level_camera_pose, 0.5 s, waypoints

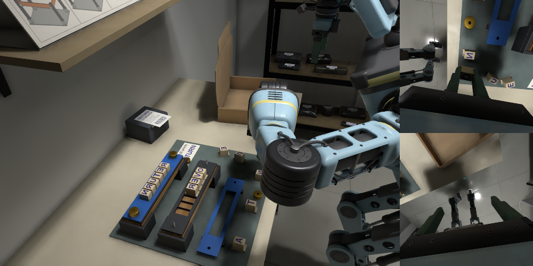R 385 419 1028, 0 100 0, 50 0 87, 110. L 170 616 734, -1 100 0, -89 -1 45, 26. Base. Camera 694, -3 58 81, 100 4 0
R596605507500600500550500587110 L542654433499600500411499545026 B500500500

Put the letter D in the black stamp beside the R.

L524642421499600500409499542022
